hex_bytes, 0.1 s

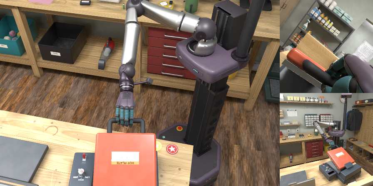R -41 981 766, 0 84 -54, 0 -54 -84, 0, tips 15 44 121, 21 58 125, 4 54 123, -12 59 122, -29 67 109. Camera 1209, 0 72 69, 100 0 0

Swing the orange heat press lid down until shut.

80073E8C27CB804809FFF7F77E081380380C8087F981680B8008008007FC80C806
